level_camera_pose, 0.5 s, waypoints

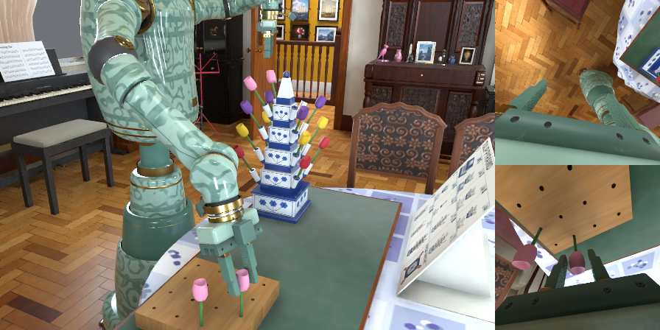R -5 449 622, 24 95 -22, 66 1 75, 39. L 81 146 1627, 0 100 0, -14 0 -99, 110. Base. Camera 568, 0 34 94, 100 -1 0
R499612405524595478566501575039 L520536657500600500486500401110 B500500500

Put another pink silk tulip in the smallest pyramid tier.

R499613405524595478566501575020 L520537657
